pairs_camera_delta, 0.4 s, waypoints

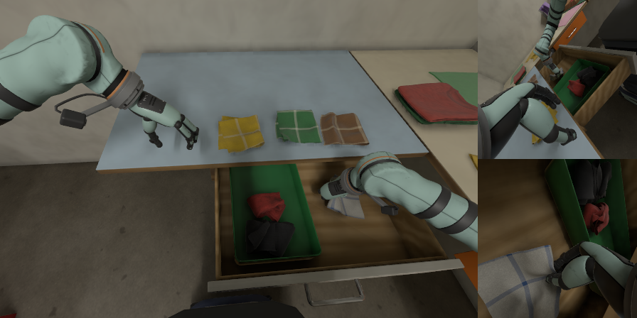R 277 98 582, 42 15 89, -88 31 37, 0, tips 14 32 105, 19 45 105, 3 45 106. L -135 -32 408, -3 58 82, -100 -2 -2, 51, tips 13 -8 104, 17 -71 105, 4 -71 105. Base. Head -5 38. Camera 567, 2 -58 -82

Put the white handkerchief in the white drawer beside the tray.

R: position x=-11 y=+8 z=+9 rotation rx=+0.1 ry=+1.7 rz=-1.1 grip=-1 thumb thumb_x=+1 thumb_y=+17 thumb_z=-6 index index_x=-2 index_y=-11 index_z=-4 middle middle_x=+0 middle_y=-6 middle_z=-3 | L: position x=+0 y=+0 z=+0 rotation rx=+0.1 ry=+0.2 rz=-0.3 grip=-1 thumb thumb_x=+0 thumb_y=+1 thumb_z=+0 index index_x=+0 index_y=+0 index_z=+0 middle middle_x=+0 middle_y=+0 middle_z=+0 | base forward=-1 left=+1 turn_left=+0.0
